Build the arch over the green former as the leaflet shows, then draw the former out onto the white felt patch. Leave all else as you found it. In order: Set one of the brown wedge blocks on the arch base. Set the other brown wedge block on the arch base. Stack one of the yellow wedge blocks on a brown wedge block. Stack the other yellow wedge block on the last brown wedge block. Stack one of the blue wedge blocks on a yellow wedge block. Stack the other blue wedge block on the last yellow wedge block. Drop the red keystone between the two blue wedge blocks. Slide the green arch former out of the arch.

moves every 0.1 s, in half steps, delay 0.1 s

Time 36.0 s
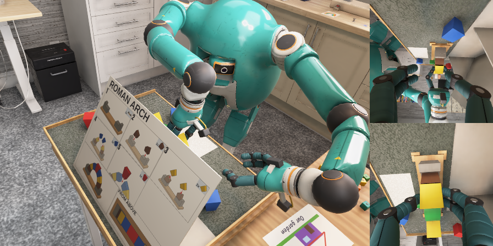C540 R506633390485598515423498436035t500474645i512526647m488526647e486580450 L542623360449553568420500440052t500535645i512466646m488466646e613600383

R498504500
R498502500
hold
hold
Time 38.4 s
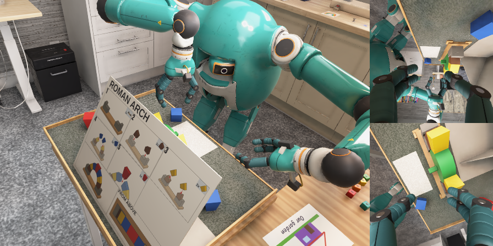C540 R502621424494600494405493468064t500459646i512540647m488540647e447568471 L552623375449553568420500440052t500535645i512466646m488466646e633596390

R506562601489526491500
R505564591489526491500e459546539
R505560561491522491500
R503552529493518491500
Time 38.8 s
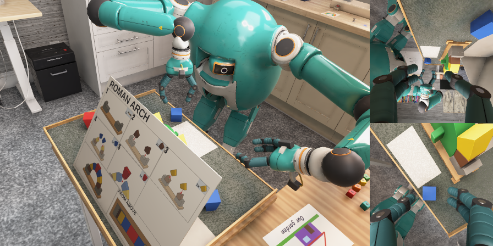C540 R503634445499599485401497486064t500459646i512540647m488540647e435575481 L552622375449553568420500440052t500535645i512466646m488466646e633596390

R501534510
hold
R500500498500500500500
hold
hold
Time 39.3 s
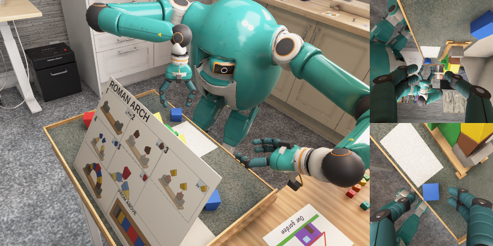C540 R504640447501599483400500492064t500459646i512540647m488540647e433581484 L552623375449553568420500440052t500535645i512466646m488466646e633596390

R500500500
R500510500t500505500i500495500m500495500
R502530502
R502542502t500505500i500495500m500495500
R500542498498500500500t500505500i500495500m500495500
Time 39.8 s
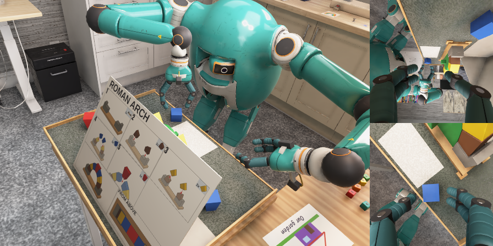C540 R504642447501599483400500492058t500462646i512537647m488537647e433583483 L552623375449553568420500440052t500535645i512466646m488466646e633596390

R500534496t500505500i500495500m500494500
R500526498t500505500i500495500
R500518498t500505500i500495500m500494500
Rt500505500i500494500m500494500
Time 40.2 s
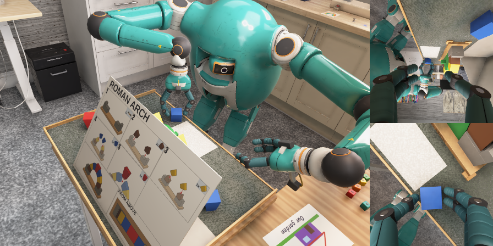C540 R504650447502598482400500492047t500468646i512532647m488531647e433588483 L552623375449553568420500440052t500535645i512466646m488466646e633596390

Rt500505500i500494500m500494500
Rt500505500i500494500m500494500
Rt500501500i500494500m500499500
Rt500506498i500496498m500495498
Rt500512496i500492497m500491497
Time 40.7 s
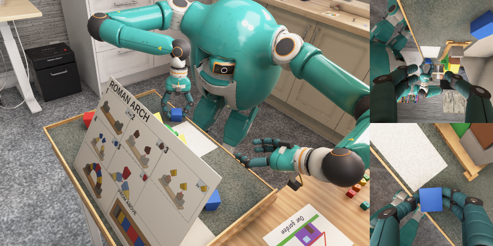C540 R504651447502598482400500492037t500472646i512526647m488526648e433589483 L552623375449553568420500440052t500535645i512466646m488466646e633596390

R500492500500498500500t500517494i500489496m500487496
R500472500498496500500
R495448493494492497500
R490426483489482495500i500488497e480454530
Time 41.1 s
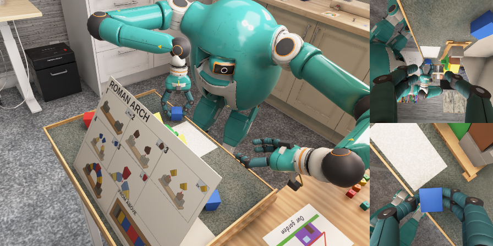C540 R504648447502598482400500491035t500474645i512525646m488525647e433588483 L552623375449553568420500440052t500535645i512466646m488466646e633596390

R482412468481474492500e474452545
R476406453477468489500e471462555
R469410438475464489500e475472553
R465418425473464489500e478490546
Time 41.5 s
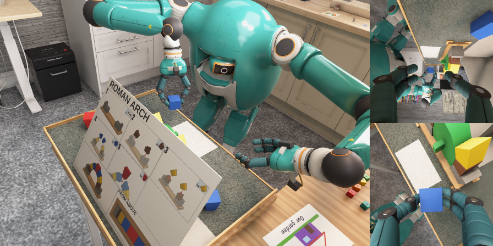C540 R501631440512595470404503473035t500474645i512525646m488525647e428578492 L552623375449553568420500440052t500535645i512466646m488466646e633596390

R462436419473464491500e486508529
R462460415477468491500e495516509
R470484420481472492500
R476508433483476494500
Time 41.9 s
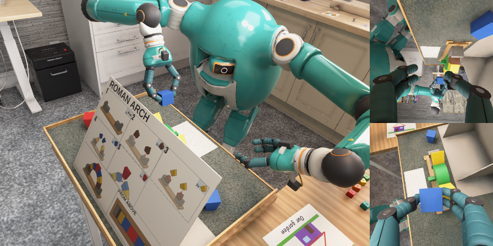C540 R493617422528587459414503449035t500474645i512525646m488525647e425579499 L552623375449553568420500440052t500535645i512466646m488466646e633596390

R484526452486484496500
R491538473492492499500
R497534490496496500500
R500518498
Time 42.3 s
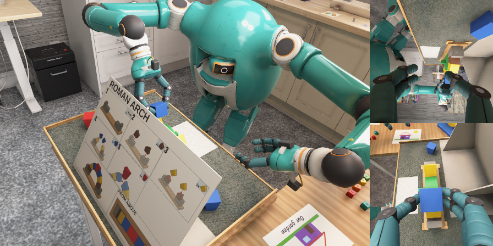C540 R489621411536582455422501438035t500474645i512525646m488525647e425586497 L552623375449553568420500440052t500535645i512466646m488466646e633596390

hold
hold
hold
R500512500
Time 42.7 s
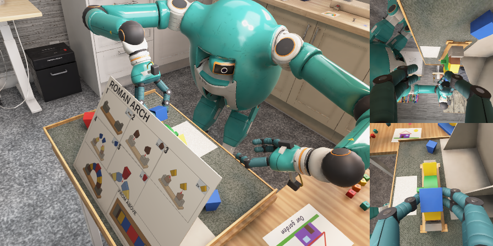C540 R490623411537581455422500437035t500474645i512525646m488525647e425587497 L552623375449553568420500440052t500535645i512466646m488466646e633596390

R502522498
R502524498
R500520498
R500516500
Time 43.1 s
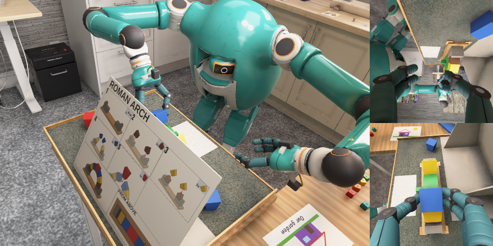C540 R490627410537581454422500437035t500474645i512525646m488525647e425589497 L552623375449553568420500440052t500535645i512466646m488466646e633596390

R500510500
hold
R500502502
hold
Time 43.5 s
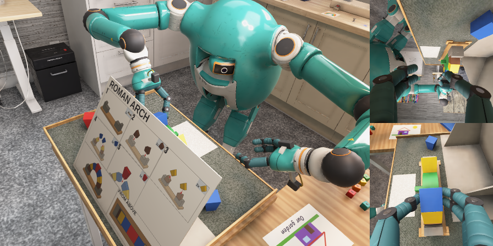C540 R490629410537581454422500437035t500474645i512525646m488525647e425590497 L552623375449553568420500440052t500535645i512466646m488466646e633596390

hold
Rt500511497i500491498m500490498 L489502493497488492500t500505500i500496500m500495500
R500500500t500504499i500497499m500497499 L478504483494474481500t500506500i500494500m500494500
Rt500499500i500501500m500501500 L469504474491462473500
Rt500498500i500502500m500502500 L463508469490454471500
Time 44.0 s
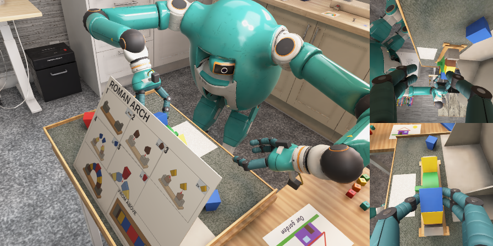C540 R490629411537581454422500437036t500473645i512526646m488526647e425590498 L550623373447558562426504433059t500539645i512463646m488463646e633594390

Rt500497500i500503500m500503500 L458510463488450470500
R498498500t500496500i500504500m500504500 L457514458487448472500
Rt500493500i500507500m500507500 L457520456489448474500
R500494500 L461530459489446478500
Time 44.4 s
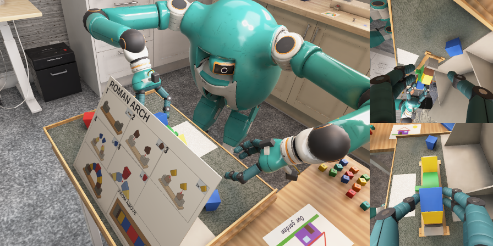C540 R490629411537581455422500437042t500470645i512529647m488529647e425590498 L541626365444575536456510411064t500541645i512460646m488460646e632589389

R498482504 L469540470488444482500
R489466509 L478546483488446484500
R466456516 L485542494487452488500
R441450519e482472544 L490534499491462493500
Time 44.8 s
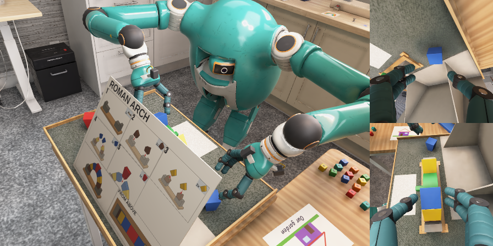C540 R489625411537581455422500437053t500464645i512534647m488534647e424588499 L534635357448585506496505400064t500541645i512460646m488460646e631588389

R415452522e481470556 L496518501494478497500
R398456524
R388466525498498500500
R384472524
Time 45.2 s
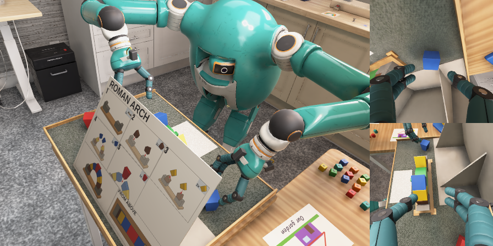C540 R471615416536581454422500438053t500464645i512534647m488535647e421583510 L532639357450586492515500401064t500541645i512460646m488460646e631587389

R382480524
R382484522
R384488526
R385490530e497492524
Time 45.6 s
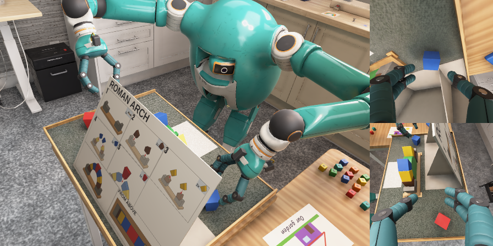C540 R446610421537581454422499437053t500464645i512534647m488535647e419582520 L532639357450586493514500401064t500541645i512460646m488460646e631588389

R387490535502500500500e499488522
R390486539
R403488538
R422494531
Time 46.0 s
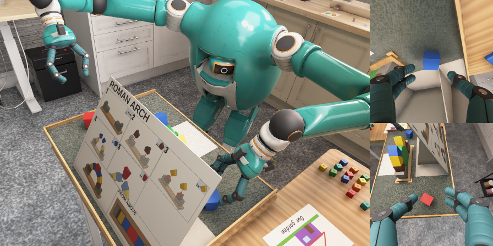C540 R421607429537581454422500437053t500464645i512534647m488535647e419580525 L532639357450586493514500401064t500541645i512460646m488460646e631588389

R456496517
R485498504
hold
R502500500
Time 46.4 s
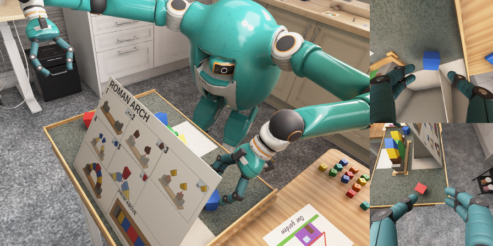C540 R410606434537581455422500437053t500464645i512534647m488535647e419580525 L532639357450586493514500401064t500541645i512460646m488460646e631588389

L498504500t500496500i500504500m500504500
L494522499t500495500i500505500m500505500
L490540501
L488546501t500495500i500505500m500505500
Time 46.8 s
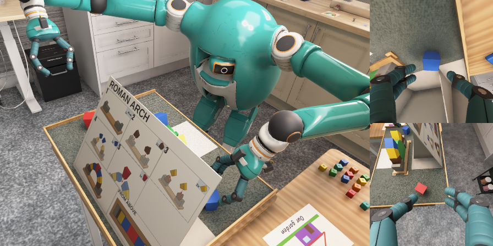C540 R410606434537581455422500437053t500464645i512534647m488535647e419580525 L532641357450586493514500401059t500539645i512462646m488463646e631589389

L490540499t500495500i500505500m500505500
L494530499500500500500m500505500
L496522500t500496500i500505500m500505500
L498512500t500496500i500504500m500505500
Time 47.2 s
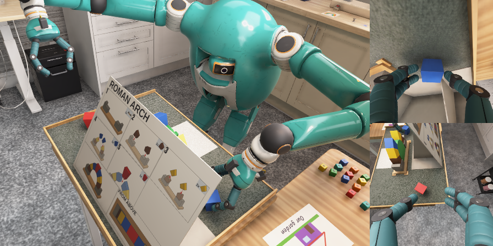C540 R410606434537581455422500437053t500464645i512534647m488535647e419580525 L530650357450586493514500401048t500533645i512467646m488468646e629593388

L498504500t500496500i500505500m500505500
Lt500496500i500504500m500505500
Lt500496500i500504500m500505500
Lt500501500i500504500m500501500
